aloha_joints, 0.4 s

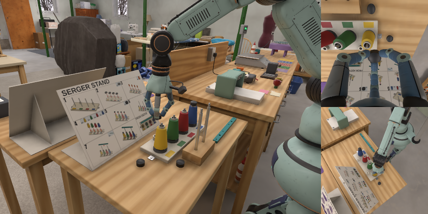R joints -33 29 91 -5 53 -28, 446 292 183, 1 2 -100, 44 90 2, 25, tips 0 -20 145, 18 10 145, -19 11 145. Torso joints 280. Camera 38 811 505, 55 -73 -41, -78 -62 5
[-0.571, 0.508, 1.583, -0.080, 0.923, -0.496, 0.18, 0.000, -0.020, 0.145, 0.018, 0.010, 0.145, -0.019, 0.011, 0.145, 0.280]

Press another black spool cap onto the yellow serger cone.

[-0.539, 0.494, 1.655, -0.083, 0.870, -0.523, 0.07, 0.000, -0.002, 0.136, -0.006, -0.003, 0.130, 0.006, -0.003, 0.131, 0.279]
